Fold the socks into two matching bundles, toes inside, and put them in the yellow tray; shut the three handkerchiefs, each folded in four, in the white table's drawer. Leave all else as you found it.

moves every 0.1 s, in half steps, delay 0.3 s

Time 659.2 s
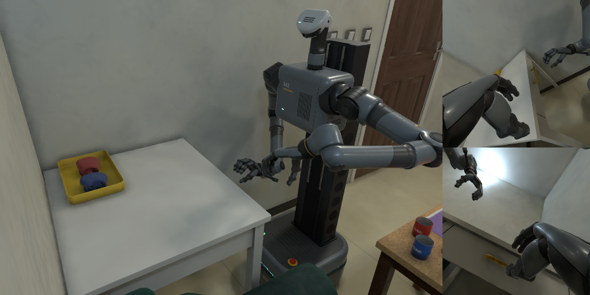C527 R523693558432519429483402491035t517521624i526572625m506573625r485573621e575654662 L549643478479598499574516435062t517493624i527414624m506414624r484414621e660612468

done
